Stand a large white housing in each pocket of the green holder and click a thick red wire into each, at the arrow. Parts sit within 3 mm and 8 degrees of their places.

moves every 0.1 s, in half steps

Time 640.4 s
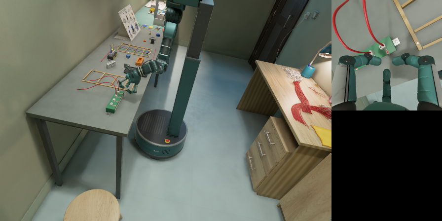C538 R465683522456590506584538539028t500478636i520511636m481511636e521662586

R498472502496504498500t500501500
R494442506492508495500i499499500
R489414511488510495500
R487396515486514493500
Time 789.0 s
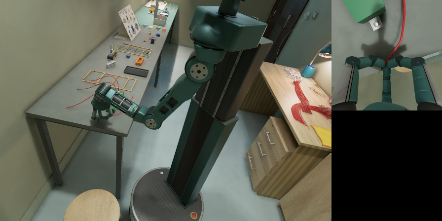C538 R442695459499600500547500412004t500487636i509505636m493504636e513652425

hold
hold
R500480500500500502500
R498458500502500504500
R498438502501500508500
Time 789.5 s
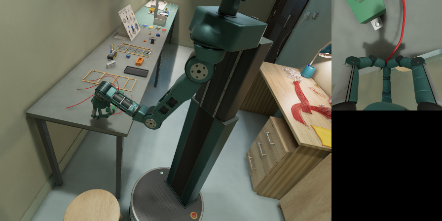C538 R442691459498600500547501412004t500487636i509505636m493504636e512652426

R496424502501502512500
R494416506499508518500
R492412507495516522500
R489416509492524528500
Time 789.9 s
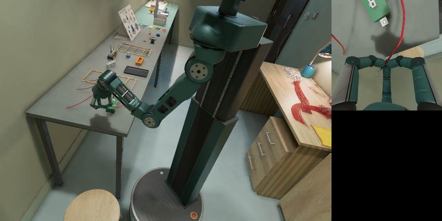C538 R440673460484599500541506409004t500487636i509505636m493504636e510651427

R487422509490530531500
R485428509486534533500
R485434511484534535500
R487442509484532533500
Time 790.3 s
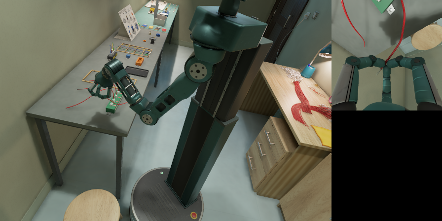C538 R436657462460592497516504401004t500487636i509505636m493504636e508649429

R487446509482532533500
R488454507480530533500
R488460507478530531500
R490466505476528531500
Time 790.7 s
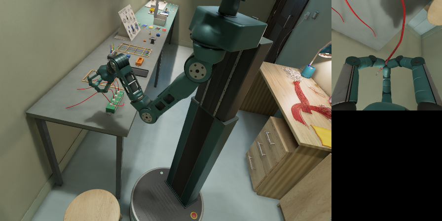C538 R433646464438578497493490401004t500487636i509505636m493504636e508649431

R490468507474528530500
R490472505474528530500
R488472505474528532500
R490474505472528530500
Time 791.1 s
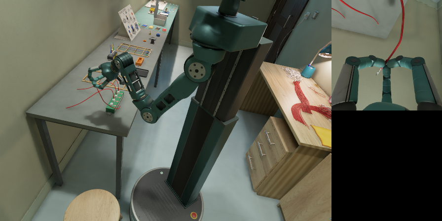C538 R430639465421561498478468408004t500487636i509505636m493504636e510649432

R490476505470526530500
R490478505470526528500
R490478505468526528500
R490478505466524526500
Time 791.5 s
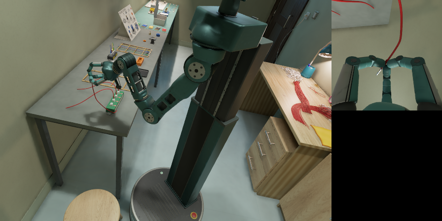C538 R428633467409542503471443424004t500487636i508505636m493504636e512650433

R492480507464522526500
R492480507460520524500
R492482507461518522500
R492484507459516521500
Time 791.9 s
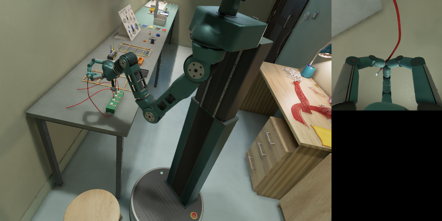C538 R426629468404529508472421445004t500487636i508505636m493504636e512650434

R492486507459516521500
R493486508459516519500
R493486508457514519500
R493486508457514517500
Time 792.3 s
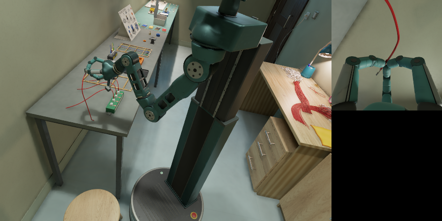C538 R424625470402515513482404480004t500487636i508505636m493504636e513650436

R493486508457514517500
R496484506455514515500
R497484508453514513500
R497482508453514511500
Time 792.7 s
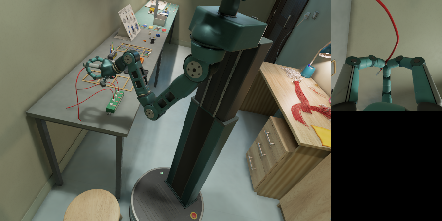C538 R423622472402509520493401515004t500487636i508505636m493504636e513649439

R498482506453512511500
R498482506453512509500
R498482506453512507500
R499480508453512507500
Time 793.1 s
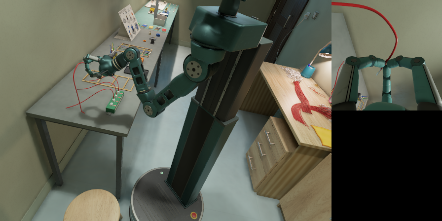C538 R422618473404511526503412548004t500487636i508505636m493504636e511647442

R499480508453512507500
R499480508454512505500
R499478510452514505500
R501478510454516503500
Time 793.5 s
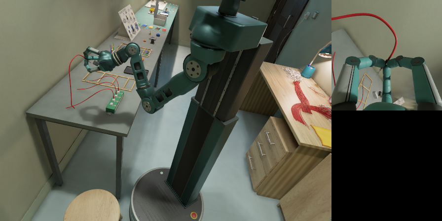C538 R422614475406516530511431572004t500487636i508505636m493504636e509645446

R503478512454520501500
R503476512456522501500
R505476514456522499500
R505476516458524497500
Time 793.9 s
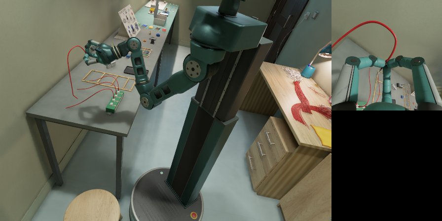C538 R423609478411528537526463589004t500487636i508505636m493504636e506641449

R507476518458526495500
R507480518460528495500
R509482523460530497500
R510484527464534498500
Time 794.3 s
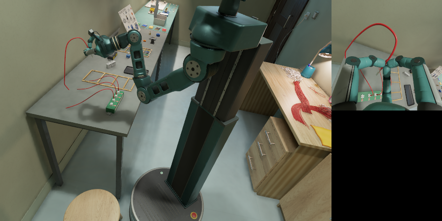C538 R424605482420541543541487590004t500487636i508505636m493504636e502636453

R514488533468536498500
R516492535470540498500
R516496537474542498500
R514498531482534499500
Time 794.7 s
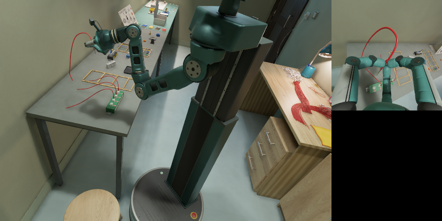C538 R428603491436555553568508573004t500487636i508505636m493504636e498633455

R511498523488524499500
R505498512494514500500
hold
R500500500500500500500
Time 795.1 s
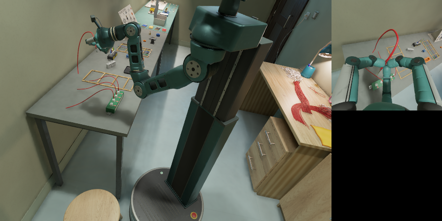C538 R430603494443559557576512564004t500487636i508505636m493504636e497632455

hold
hold
hold
hold
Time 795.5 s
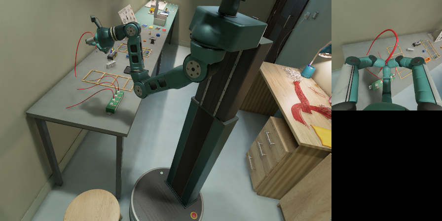C538 R430603494443559557576512564004t500487636i508505636m493504636e497631456

hold
hold
hold
hold
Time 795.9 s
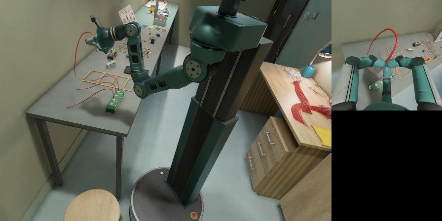C538 R430603494443559557576512564004t500487636i508505636m493504636e497632456

hold
hold
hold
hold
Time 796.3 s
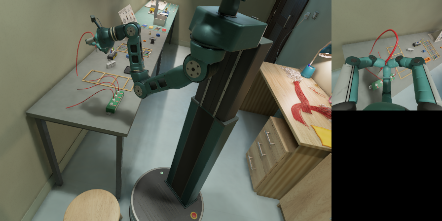C538 R430603494443559557576512564004t500487636i508505636m493504636e497632456

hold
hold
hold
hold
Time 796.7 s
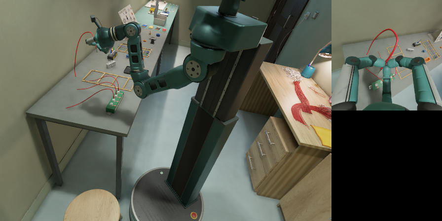C538 R430603494443559557576512564004t500487636i508505636m493504636e497632456

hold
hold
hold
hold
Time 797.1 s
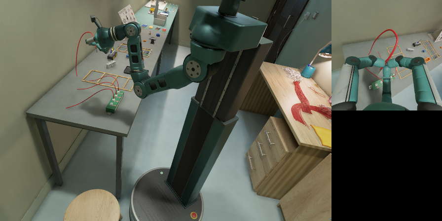C538 R430603494443559557576512564004t500487636i508505636m493504636e497632456

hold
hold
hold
R500504500
R500516500e500516500
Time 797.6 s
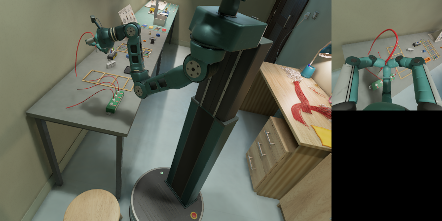C538 R430604494442559557576512564004t500487636i508505636m493504636e497632455

R500532500e500532500
R500544498e502544498
R500550500e504548496
R500548500e502546498
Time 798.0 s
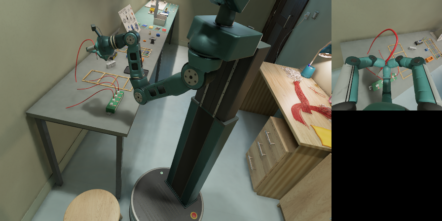C538 R430612494443559557576512564004t500487636i508505636m493504636e498640455

R500546500e502544500
R500542500e500542500
R500540500e500540500
R500536500e498538502
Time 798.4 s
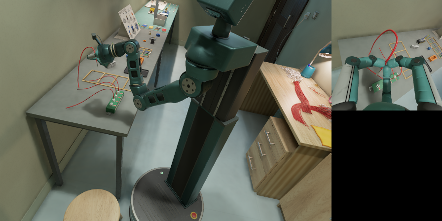C538 R430623494443559557576512564004t500487636i508505636m493504636e498650455

R500532498e496534504
R500520498e494526506
R500506500
hold
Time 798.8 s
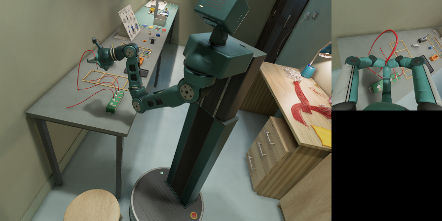C538 R430627494442559557576512564004t500487636i508505636m493504636e497655456

hold
hold
hold
hold
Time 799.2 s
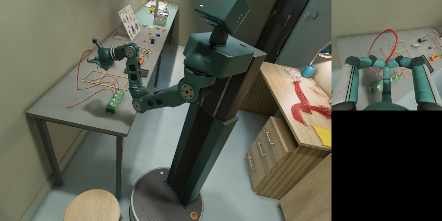C538 R430627494443559557576512564004t500487636i508505636m493504636e497655455

hold
hold
R500504500
R492516501500502500500
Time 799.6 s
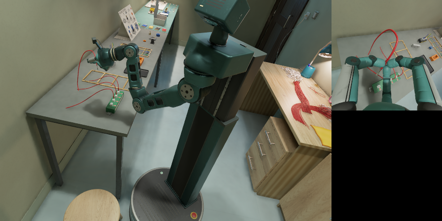C538 R430627494442559557576512564004t500487636i508505636m493504636e497655455

R482532503500502498500
R470550504500504496500
R464564506500506496500
R466570504502506496500
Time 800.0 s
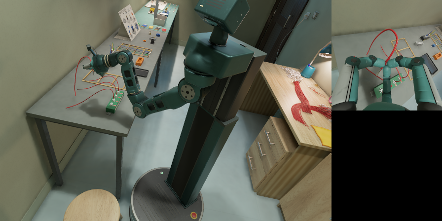C538 R423639495446560559578510561004t500487636i508505636m493504636e498659451

R474568504502506496500
R486564503504506496500
R504558502508508497500
R532540496514508501500
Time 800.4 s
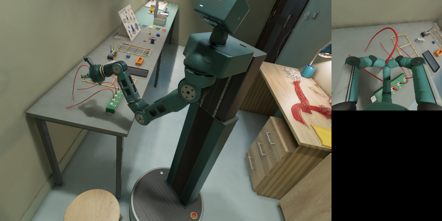C538 R421651496451560563581505558004t500487636i508505636m493504636e502665444

R557522494520506507500
R569512494523506510500
R570508495523506510500
R565514494522508507500
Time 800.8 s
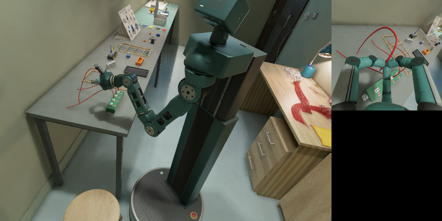C538 R436655495451544575584501554004t500487636i508505636m493504636e516675436

R558524496520508505500
R550534495520510503500
R544540497518510503500
R532544496514508505500
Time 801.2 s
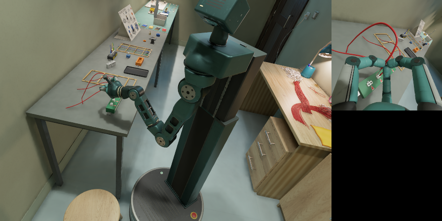C538 R447662494455532584588497548004t500487636i508505636m493504636e531681426

R520548497514506507500
R510548497515504509500
R506546496519502511500
R504542496523500512500
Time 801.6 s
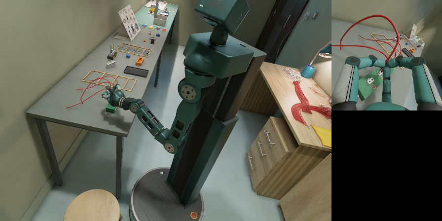C538 R449670494456520588589497546004t500487636i508505636m493504636e542683418

R504538494523500512500
R502530496517500509500
R500522498510500507500
R500516500
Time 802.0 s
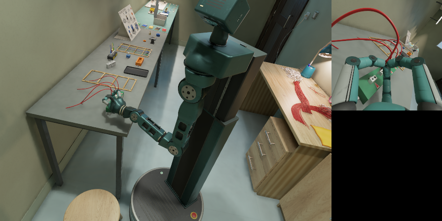C538 R450677493455505589589497545004t500487636i508505636m493504636e547683415

R500514500
hold
hold
R500500500
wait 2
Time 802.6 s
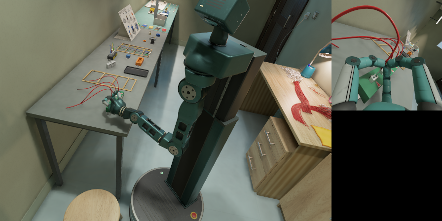C538 R450679493455505589589497545004t500487636i508505636m493504636e547683415

R500504502
R500506504502502498500
hold
R500500500500500500500
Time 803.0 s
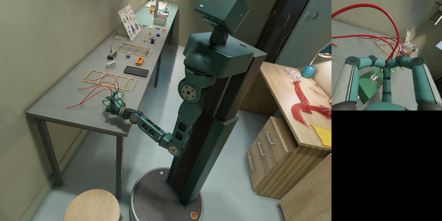C538 R450680494456504590590496544004t500487636i508505636m493504636e547683415

hold
hold
hold
R500502500
R500504500500498500500
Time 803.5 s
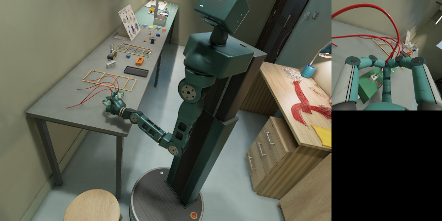C538 R450680494455505589589496545004t500487636i508505636m493504636e547683415

R502506500
R502506500
R500504500
hold
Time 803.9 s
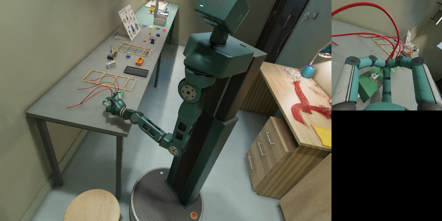C538 R450681494455505589589496545004t500487636i508505636m493504636e547683415

hold
R500500500
hold
R500502500
R500506500
R500506500
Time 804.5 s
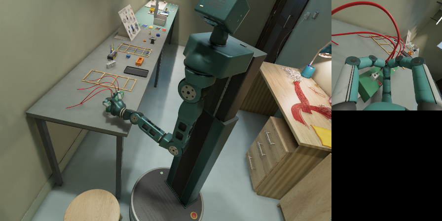C538 R450682494455505589589497545004t500487636i508505636m493504636e547683415

R500506500
R500506500
R500506500
hold
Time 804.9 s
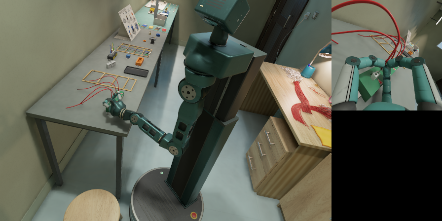C538 R450683494455504589589497545004t500487636i508505636m493504636e547683415

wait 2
Rt500503499i498499498m502499498
Rt500498499i503502499m497502499
Rt500493500i508505500m491505500
Rt500492501i510506501m489506501
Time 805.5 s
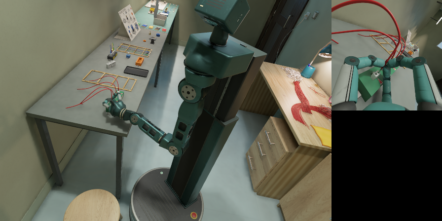C538 R450683494455505589589497545007t500486635i510506635m492505635e547683415

Rm491505501
Ri504502501
hold
hold
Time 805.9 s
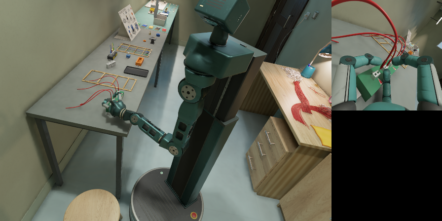C538 R450683494455505589589496545025t500479637i518511636m482510636e547683415

R498498498494500498500
R498496498486500493500
R496494500479500489500
R496494502471500482500
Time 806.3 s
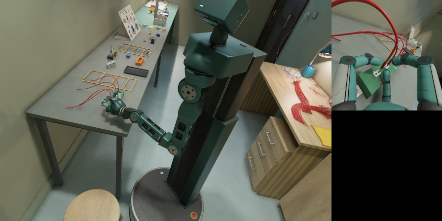C538 R449682493455515588589496546026t500478637i518511636m481511636e546683416

R498494502467500480500
R498494502465500480500
R498496502465500478500
R498496502465500478500
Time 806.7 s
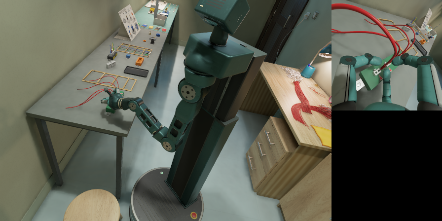C538 R449682494459539582588495547026t500478637i518511636m481511636e538682421

R496498500467498478500
R496500500467498478500
R498500502465498476500
R498500502465498476500
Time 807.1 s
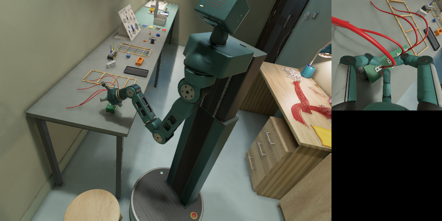C538 R448683493468568566586492550026t500478637i518511636m481511636e526679431

R498500500465498478500
R498502500465498478500
R498502500465498478500
R498500500465498478500
